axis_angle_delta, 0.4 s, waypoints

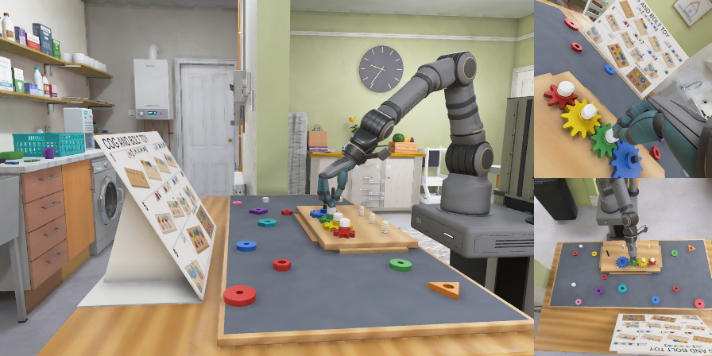R 512 158 82, 1 0 -100, 100 0 1, 0, tips 12 38 104, 18 43 105, 4 43 105. Base. Camera 754 986 265, -10 -98 -14, -100 10 1

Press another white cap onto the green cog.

position: -0.1 -0.1 -1.1; rotation: -0.43 0.90 -0.12 0.5; thumb: 0.3 1.7 -0.7; index: -0.2 -1.0 -0.5; middle: 0.0 -0.5 -0.2
base: 0.0 0.0 0.0
